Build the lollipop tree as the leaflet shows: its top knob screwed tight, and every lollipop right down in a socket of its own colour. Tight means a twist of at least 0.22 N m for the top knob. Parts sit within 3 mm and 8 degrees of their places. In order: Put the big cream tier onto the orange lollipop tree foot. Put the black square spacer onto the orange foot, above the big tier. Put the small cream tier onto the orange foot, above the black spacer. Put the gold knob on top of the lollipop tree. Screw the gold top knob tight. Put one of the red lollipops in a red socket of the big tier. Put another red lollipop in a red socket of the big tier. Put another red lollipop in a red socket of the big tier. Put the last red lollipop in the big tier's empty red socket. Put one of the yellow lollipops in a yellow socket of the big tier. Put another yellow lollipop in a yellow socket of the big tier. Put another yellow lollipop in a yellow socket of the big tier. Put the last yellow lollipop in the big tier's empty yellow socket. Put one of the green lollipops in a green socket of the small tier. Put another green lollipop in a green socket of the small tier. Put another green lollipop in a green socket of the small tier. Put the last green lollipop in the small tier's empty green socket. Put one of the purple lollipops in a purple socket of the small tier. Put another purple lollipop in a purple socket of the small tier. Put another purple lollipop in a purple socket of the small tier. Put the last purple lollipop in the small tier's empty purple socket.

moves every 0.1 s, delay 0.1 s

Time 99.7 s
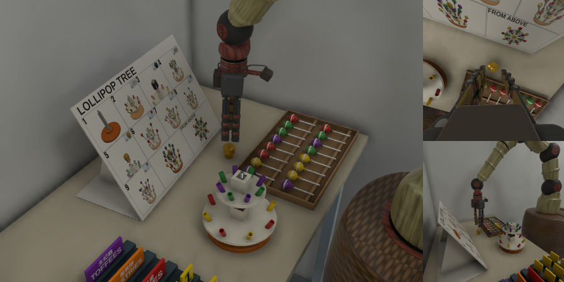C536 R513676502500600500510500599040e560528448

hold
hold
R500498499
R500498498
hold
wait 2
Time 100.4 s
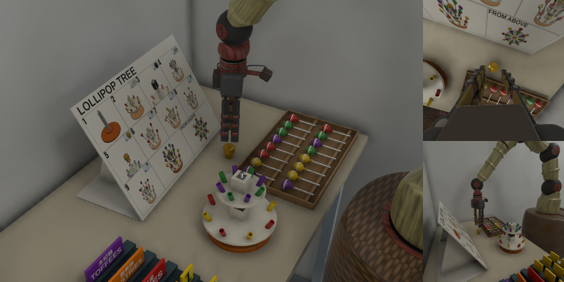C536 R513676502500600500510500599040e560528448

R501505500500499500503
R500513500
R500522499500498500500
R499525500
R500522500500499500500
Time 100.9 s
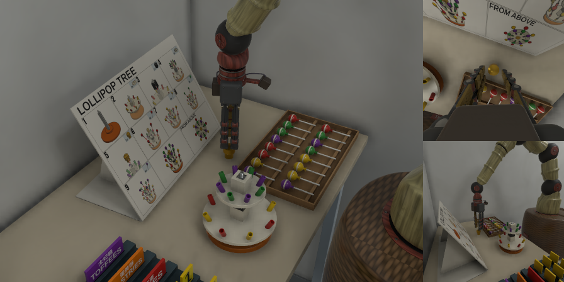C536 R513683502500600500508500600043e558531450

R501516499
R502508499
hold
hold
hold
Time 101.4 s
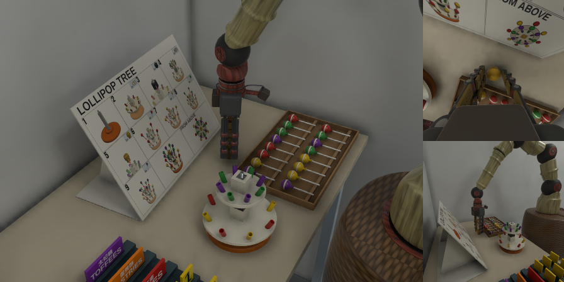C536 R513689501500600500507500600043e555536453

R500498500500500500484
hold
hold
hold
hold
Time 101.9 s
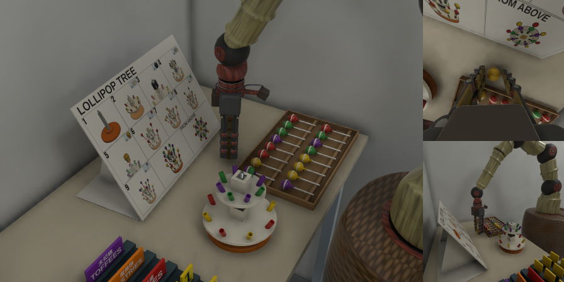C536 R512689502500600500507500600042e555536453

hold
hold
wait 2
R501499499500500500490
R501497499
R501492499
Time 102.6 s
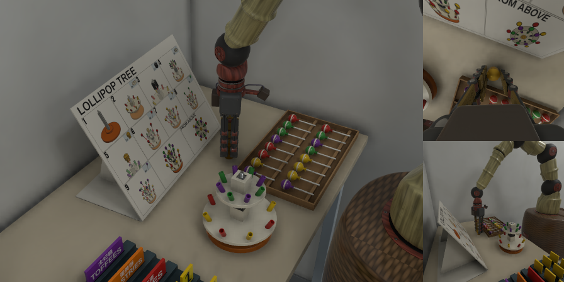C536 R512689502500600500507500600032e555536453

R501484499
R501477498500498500500
R501472494500496500500
R500466485500491500500
R499462474500487500500
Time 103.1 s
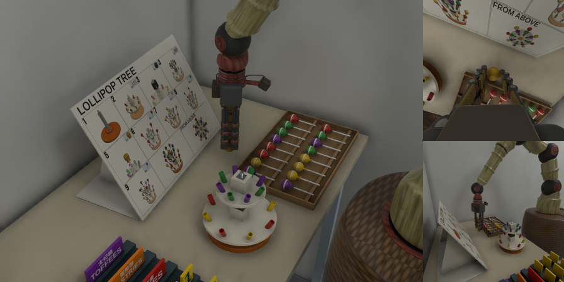C536 R513681501500600500505500600032e558531449

R498461465500484500500
R497462460499483500500
R497464458499483499500
R497466457499483499500
R496469456499483500500
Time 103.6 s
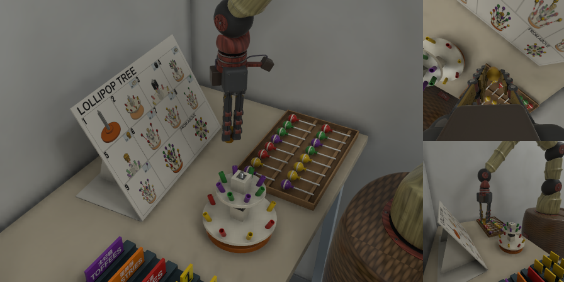C536 R511661483500600501477499597032e566517432

R497471455499483500500
R498473453499483500500
R498475451498483500500
R499479450498482500500
R501484449499482500500
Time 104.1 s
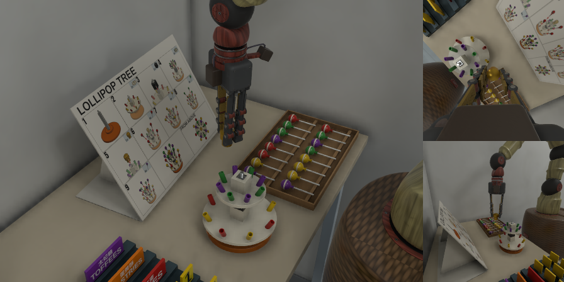C536 R509647459500600501448499586032e577509415

R505491450499483500500
R507496453499484500500
R508501465498488500500
R507503478498492500500
R505503491
